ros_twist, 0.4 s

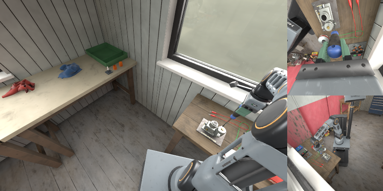R 396 -227 1038, -1 0 -100, 84 -54 -1, 31. Base. Head 12 49. Camera 16 183 1476, 64 14 -75, 21 -98 0

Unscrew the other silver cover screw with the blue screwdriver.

twist: {linear: {x: -0.002, y: 0.005, z: 0.000}, angular: {x: -0.01, y: 0.01, z: 2.24}}
gripper: {position: 0.022}
cmd_vel: {linear: {x: 0.000, y: 0.000}, angular: {z: 0.000}}
head: {pan: 0.00, tilt: 0.00}
